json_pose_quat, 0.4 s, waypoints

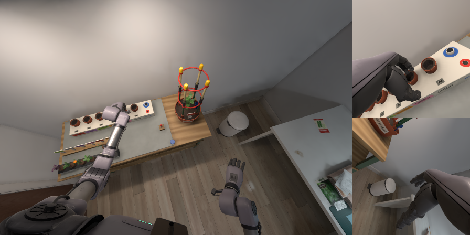R 281 -313 171, 24 -51 -83, 97 11 21, 96, tips 15 -12 123, 26 105 124, 5 106 125, -16 106 122, -40 102 103. L 497 467 150, 1 2 -100, -85 -53 -2, 57, tips 15 -12 124, 24 -84 125, 5 -84 126, -14 -84 122, -36 -83 109. Base. Camera 217 14 923, 39 9 -92, 23 -97 0
{"right": {"position": [0.281, -0.313, 0.171], "rotation": [0.273, 0.659, 0.693, -0.106], "gripper": 0.096, "thumb": [0.015, -0.012, 0.123], "index": [0.026, 0.105, 0.124], "middle": [0.005, 0.106, 0.125], "ring": [-0.016, 0.106, 0.122], "little": [-0.040, 0.102, 0.103]}, "left": {"position": [0.497, 0.467, 0.150], "rotation": [0.010, -0.873, 0.487, 0.000], "gripper": 0.057, "thumb": [0.015, -0.012, 0.124], "index": [0.024, -0.084, 0.125], "middle": [0.005, -0.084, 0.126], "ring": [-0.014, -0.084, 0.122], "little": [-0.036, -0.083, 0.109]}, "base": [0.000, 0.000, 0.000]}

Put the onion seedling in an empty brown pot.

{"right": {"position": [0.281, -0.314, 0.171], "rotation": [0.274, 0.659, 0.693, -0.107]}, "left": {"position": [0.380, 0.506, 0.165], "rotation": [0.004, -0.961, 0.278, 0.003], "gripper": 0.058, "thumb": [0.015, -0.010, 0.124], "index": [0.024, -0.083, 0.125], "middle": [0.005, -0.084, 0.125], "little": [-0.035, -0.083, 0.109]}}
